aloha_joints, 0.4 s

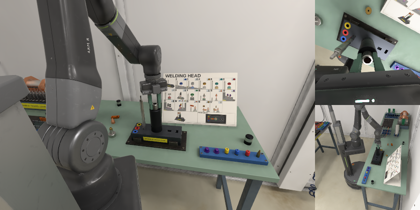R joints 32 23 108 0 49 -38, 332 -251 193, 0 0 -100, 11 -99 0, 27. Torso joints 495. Base. Camera -247 -154 504, 87 -16 -46, -22 -97 -6
[0.566, 0.407, 1.878, -0.002, 0.856, -0.670, 0.25, 0.495, 0.000, 0.000, 0.000]

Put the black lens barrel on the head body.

[0.565, 0.409, 1.876, -0.001, 0.857, 0.224, 0.14, 0.495, 0.000, 0.000, 0.000]
